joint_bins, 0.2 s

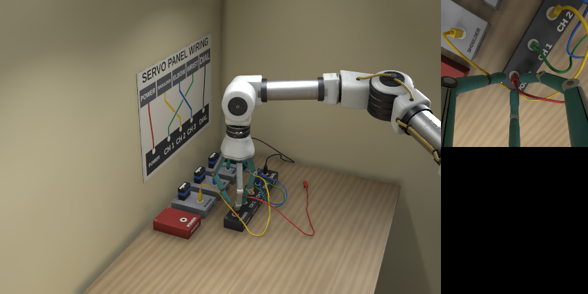R joints -47 121 55 70 -74 85 17, 653 -450 829, 0 0 -100, -98 19 0, 23, tips 0 -22 199, 14 7 200, -14 8 200. Torso joints 168. Base. Camera 445 691 1587, 19 -87 -46, -98 -22 1

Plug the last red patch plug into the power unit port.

128 128 128 128 128 128 128 40 128 124 129 128 128 128 128 128 128 128 128 128 128
